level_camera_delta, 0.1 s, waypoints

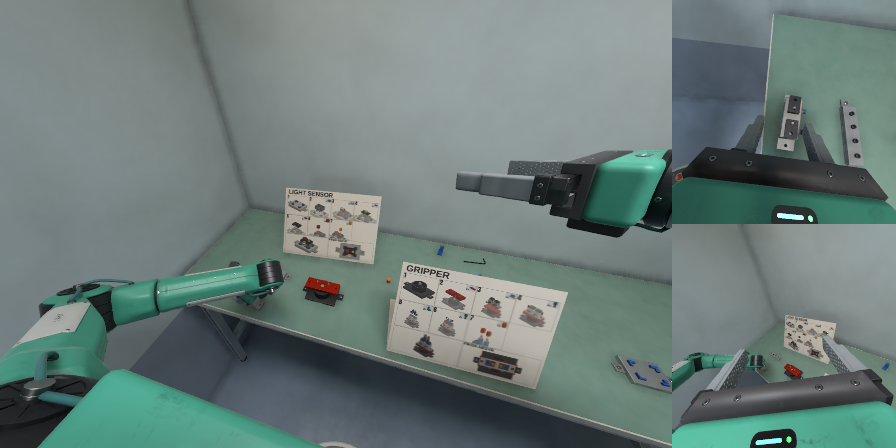R 201 131 255, -51 32 80, 86 11 51, 110. L -312 680 445, -59 78 23, 37 1 93, 57. Base. Head 15 40. Camera 1637, 0 64 77, 100 0 0

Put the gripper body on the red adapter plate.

R500500500500500500500 L500510515500500500500 B499500500
